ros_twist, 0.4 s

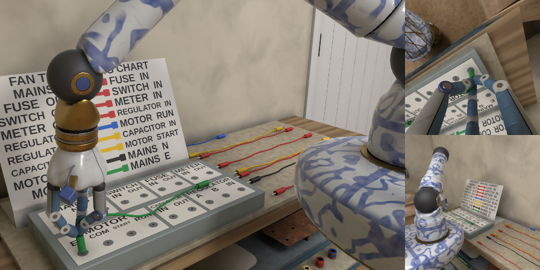R 363 465 103, 11 4 -99, 87 48 11, 0, tips 0 -2 144, 8 5 147, -7 4 147. Base. Camera -195 664 461, 73 -60 -34, -63 -77 0

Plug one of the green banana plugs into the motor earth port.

twist: {linear: {x: 0.000, y: -0.002, z: -0.037}, angular: {x: 0.00, y: 0.00, z: 0.00}}
gripper: {position: 0.000}
thumb: {thumb_x: 0.000, thumb_y: -0.013, thumb_z: 0.008}
index: {index_x: 0.017, index_y: 0.008, index_z: 0.013}
middle: {middle_x: -0.016, middle_y: 0.008, middle_z: 0.013}
cmd_vel: {linear: {x: 0.000, y: 0.000}, angular: {z: 0.000}}
